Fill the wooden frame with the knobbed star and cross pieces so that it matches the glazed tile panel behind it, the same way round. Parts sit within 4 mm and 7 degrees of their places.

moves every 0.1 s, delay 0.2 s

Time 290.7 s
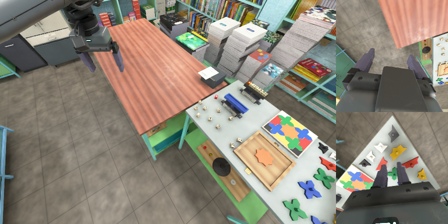C557 R700629265500600500512500401028e636536226 L441574346500600500600500503094e433514270

R526529495500485499500
R518523497500487499500
R510514499501491499500
R504507500501495499500
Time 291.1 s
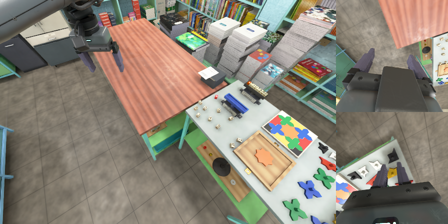C557 R712641262499600500532500405028e639548232 L441574346500600500600500503094e433514270

hold
hold
R500500501500500500500
hold
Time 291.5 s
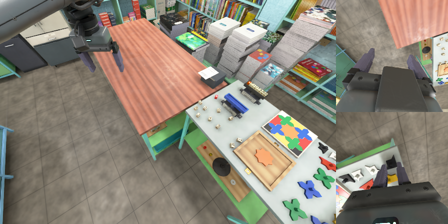C557 R715645262500600500540500409028e640553233 L441574346500600500600500503094e433514270

R500500500
R500501500
R499506501
R498510501
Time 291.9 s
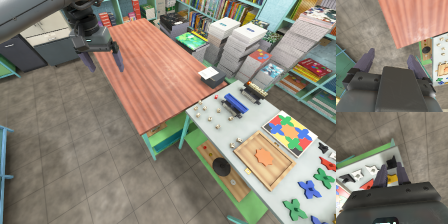C557 R715645262500600500540500409028e640553233 L441574346500600500600500503094e433514270

R498512501
R500511500
R500507500
hold
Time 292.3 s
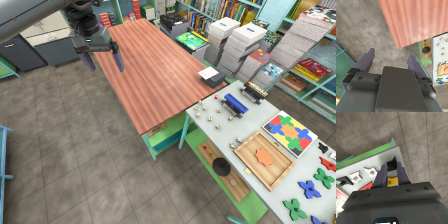C557 R714650262500600500540500409028e640555234 L441574346500600500600500503094e433514270

hold
R500500500500500500472
hold
hold
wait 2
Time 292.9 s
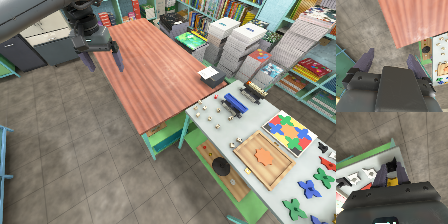C557 R714651262500600500541500409025e640556234 L441574346500600500600500503094e433514270

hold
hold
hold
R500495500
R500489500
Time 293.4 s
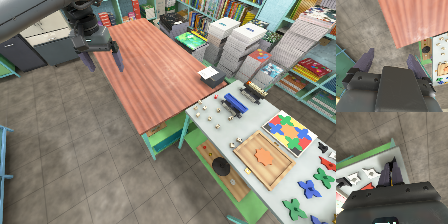C557 R714651262500600500540500409011e640556234 L441574346500600500600500503094e433514270

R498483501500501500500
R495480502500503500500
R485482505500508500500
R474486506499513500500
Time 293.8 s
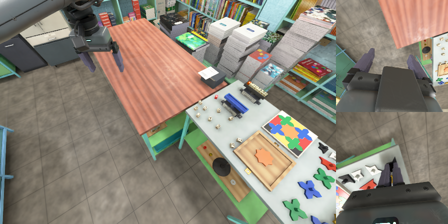C557 R713644263500600501538500408011e639550232 L441574346500600500600500503094e433514270

R462492508499515501500e494470485
R455497510500516501500
R452500512500516500500
R451500512500515500500
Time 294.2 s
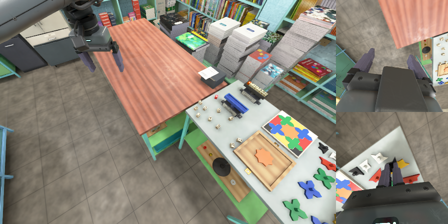C557 R698640266500600500517500401011e637538225 L441574346500600500600500503094e433514270

R451500512500515501500
R451500512500516501500
R451500513500516501500
R451500513500515501500
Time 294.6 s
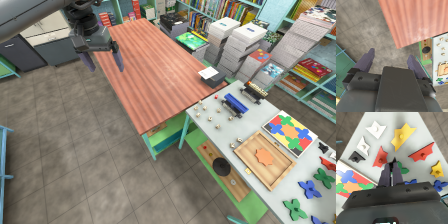C557 R676640271501600500493500400011e637532217 L441574346500600500600500503094e433514270

R451500512500515501500e499497496
R451500512500516501500
R451500512500516500500
R451500512500516500500
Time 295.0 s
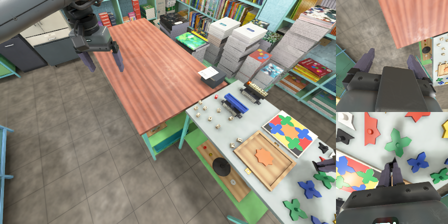C557 R656640276500600500472500404011e636531214 L441574346500600500600500503094e433514270

R451500512500516501500
R451501512500515501500
R451500512500515501500
R451500512499516501500e503513519
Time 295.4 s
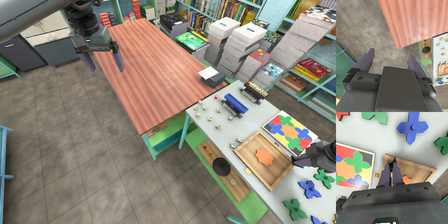C557 R632640281500600500447501415011e638536216 L441574346500600500600500503094e433514270

R452500512499516500500e500508525
R452500513500516500500e495500529
R451500513501516500500e489491532
R452500512501516501500e484486534
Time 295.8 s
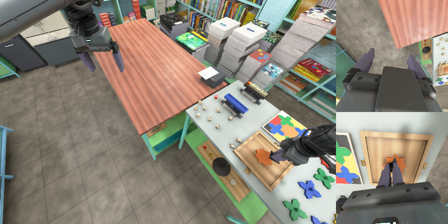C557 R613640286501600500430500428011e639540223 L441574346500600500600500503094e433514270

R457501511500516501500e483486533
R464502510500515501500
R476507507500511501500
R487512503500508501500
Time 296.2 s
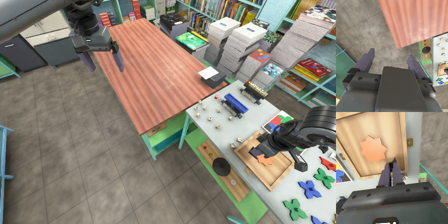C557 R591641291501600500414500449011e630533241 L441574346500600500600500503094e433514270

R495513501
R499510501
R500505501
hold
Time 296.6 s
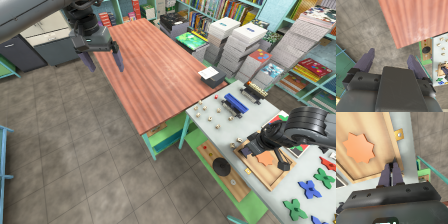C557 R587646292500600500410499456011e628534246 L441574346500600500600500503094e433514270

hold
R501500500
R501502499
R499504500
R498505500
R499505501
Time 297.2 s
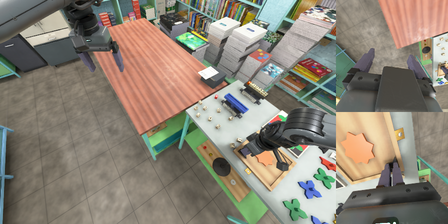C557 R587647291500600500410499456011e628535246 L441574346500600500600500503094e433514270

R499505500
hold
hold
hold
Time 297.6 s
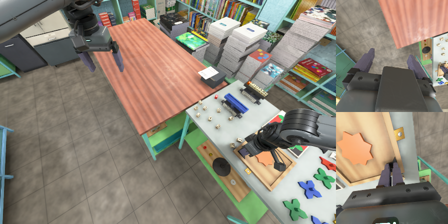C557 R587649292500600500410500456011e628536248 L441574346500600500600500503094e433514270

R499500500500500500518
hold
hold
hold
hold
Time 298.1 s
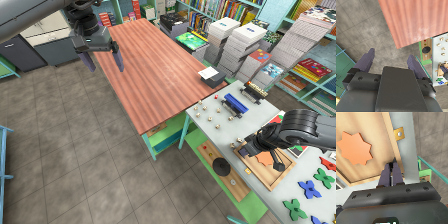C557 R587649292500600500410500456011e628535248 L441574346500600500600500503094e433514270

R500500500
hold
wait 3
R500496500
R501491500
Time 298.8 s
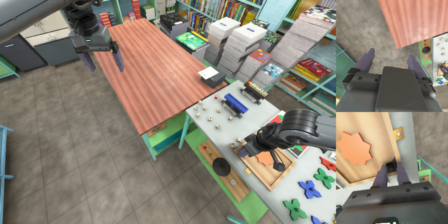C557 R586649292500600500410500456029e628535248 L441574346500600500600500503094e433514270

R504487500500497500500
R510487500500493500500
R521491501500488500500
R533496502500485500500
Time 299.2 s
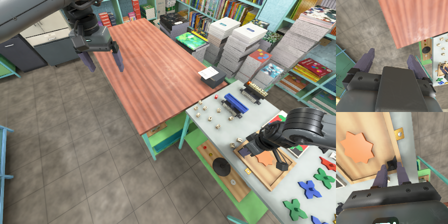C557 R588645292500600500412500453029e629534244 L441574346500600500600500503094e433514270

R543498503500483499500
R549500503500482499500
R551500502500483500500
R551500502500483500500
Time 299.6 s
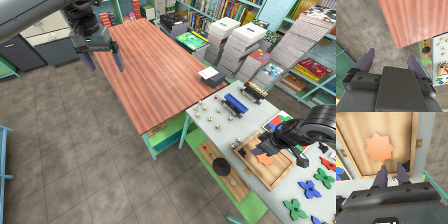C557 R604643293500600500426500433029e634537235 L441574346500600500600500503094e433514270

R551500503500482499500
R551500503500482499500
R551500503500482500500
R551500503500482500500
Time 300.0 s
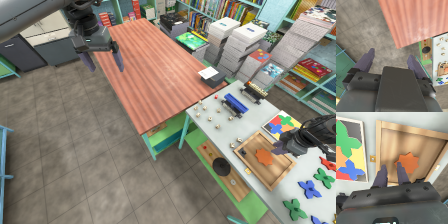C557 R627643294500600500446500416029e637538229 L441574346500600500600500503094e433514270

R551500503500483499500
R551500503501483499500
R551500503501482499500
R551500503500482499500
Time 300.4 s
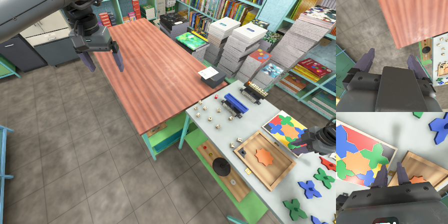C557 R650643296500600500470500404029e636538231 L441574346500600500600500503094e433514270

R550500504500482500500
R549500504500483500500
R547500503500483499500
R541500502501483499500
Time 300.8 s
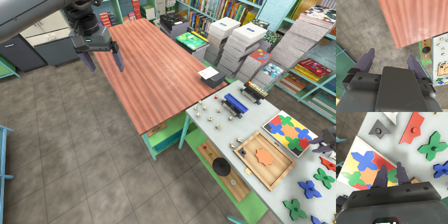C557 R670643297499600500494500400029e634539238 L441574346500600500600500503094e433514270

R530502502501486499500
R518504501500489499500
R508506501500494500500
R503506500
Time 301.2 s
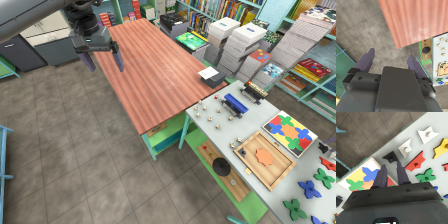C557 R688643299500600500521500402029e631546249 L441574346500600500600500503094e433514270

hold
hold
hold
R499505501
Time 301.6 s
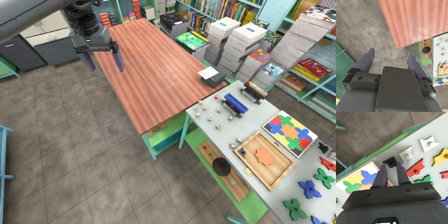C557 R690645299500600500524500403029e631548249 L441574346500600500600500503094e433514270

R499510501
R500512500
R501511499
R500506500
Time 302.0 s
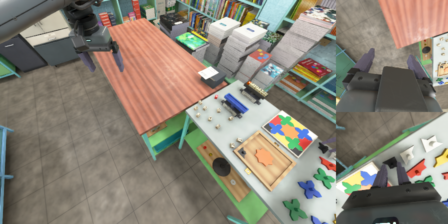C557 R689647299500600500524500403029e631549250 L441574346500600500600500503094e433514270

R500502501
hold
R500500500500500500472
hold
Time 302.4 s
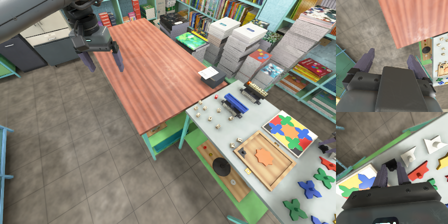C557 R689650299500600500524500403029e632551250 L441574346500600500600500503094e433514270

hold
hold
hold
hold
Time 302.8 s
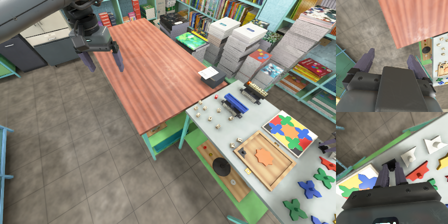C557 R689650299500600500524500403011e632551250 L441574346500600500600500503094e433514270

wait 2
R500495500
R500489500
R499483500500501500500
R496480498500504500500
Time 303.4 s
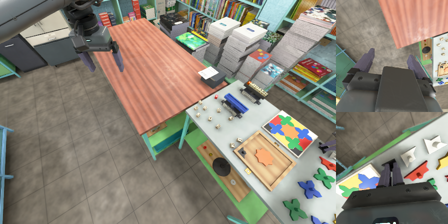C557 R689650299500600500524500403011e632550250 L441574346500600500600500503094e433514270

R487482494500510500500
R479486491500515500500
R471493487499518500500
R464498485499519501500
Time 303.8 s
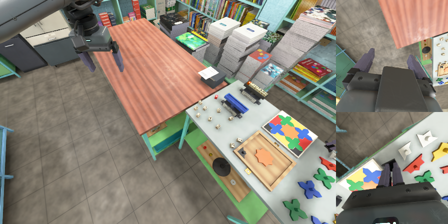C557 R685641297500600501513501401011e633541243 L441574346500600500600500503094e433514270

R461500484500518501500
R461500484500518500500e508495466
R461500484499518500500e506497470
R461500484499518501500e505499472
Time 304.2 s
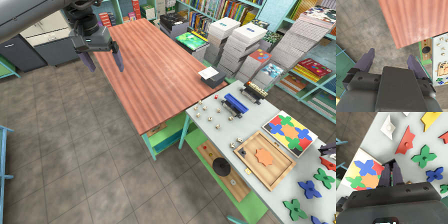C557 R670640290500600501485501401011e637537228 L441574346500600500600500503094e433514270

R461501484500519501500e504500475
R462500484500519501500e502498477
R461500484500518501500e500496481
R461500484500518500500
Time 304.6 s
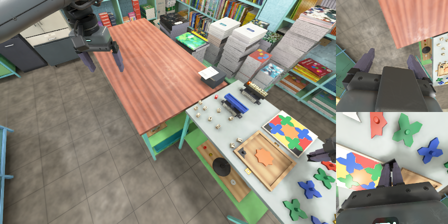C557 R652640283500600500457501410011e639537216 L441574346500600500600500503094e433514270

R461500484500519500500
R461500484500519501500
R461500484499518501500
R462500484499518500500
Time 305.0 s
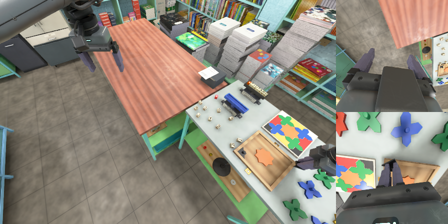C557 R635640276501600501434501425011e638535209 L441574346500600500600500503094e433514270

R462500484500519500500
R462500484500519501500
R466501486500518501500
R472503488500517501500
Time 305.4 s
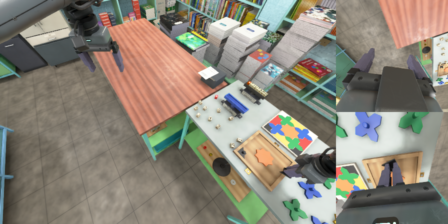C557 R618640268501600500415501447011e638535206 L441574346500600500600500503094e433514270

R481508492500514500500
R490513496500509500500
R496513499500505501500
R499510500
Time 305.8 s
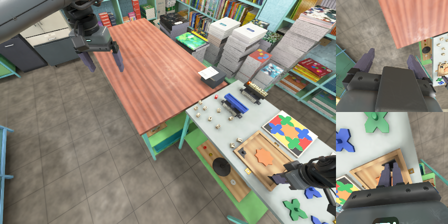C557 R607642263500600500405501468011e640539207 L441574346500600500600500503094e433514270

R500505500
R500502500
hold
hold
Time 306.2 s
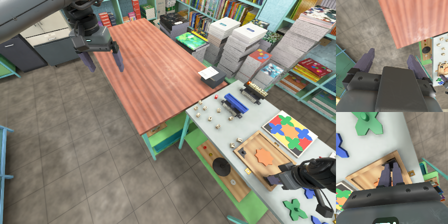C557 R606646263500600500404500471011e640541208 L441574346500600500600500503094e433514270

hold
R500502500
R500504500
R499505499
R499505498
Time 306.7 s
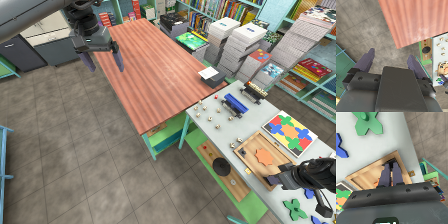C557 R606647263500600500404500471011e641541209 L441574346500600500600500503094e433514270

R500505498
R500503499
hold
hold
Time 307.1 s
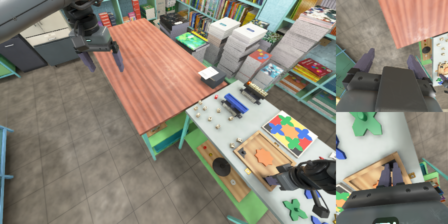C557 R606649263500600501404500471011e641542209 L441574346500600500600500503094e433514270

R500501499499500500518
hold
hold
R500500499
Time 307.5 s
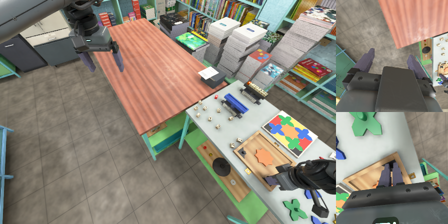C557 R606649263500600500404500471011e641542209 L441574346500600500600500503094e433514270

hold
hold
hold
hold
R500496500
